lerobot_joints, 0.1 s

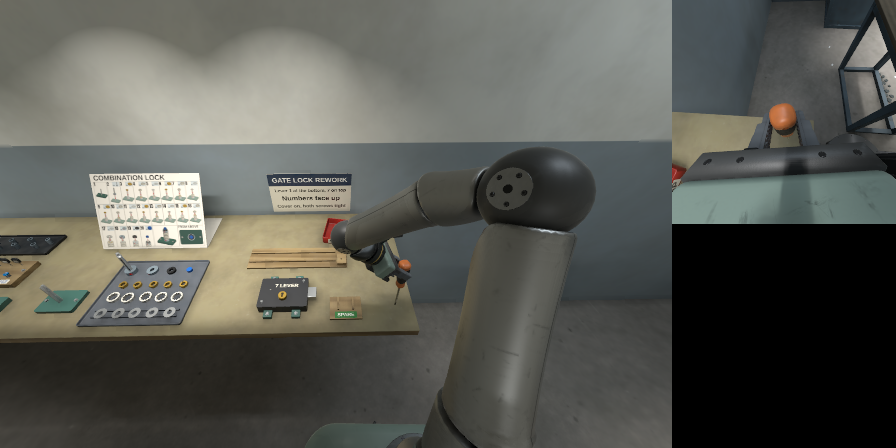R joints 23 30 50 123 -70 79 -32, 463 -31 198, 13 -72 -68, -98 -17 0, 32. Torso joints 530. Camera 17 150 750, 76 1 -65, 1 -100 0
{"j1.pos": 23.1, "j2.pos": 30.2, "j3.pos": 49.5, "j4.pos": 122.7, "j5.pos": -69.9, "j6.pos": 79.0, "j7.pos": -32.1, "grip.pos": 29, "t1.pos": 529.8}

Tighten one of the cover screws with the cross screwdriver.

{"j1.pos": 18.0, "j2.pos": 33.8, "j3.pos": 46.0, "j4.pos": 124.2, "j5.pos": -75.3, "j6.pos": 82.4, "j7.pos": -26.5, "grip.pos": 20, "t1.pos": 530.0}
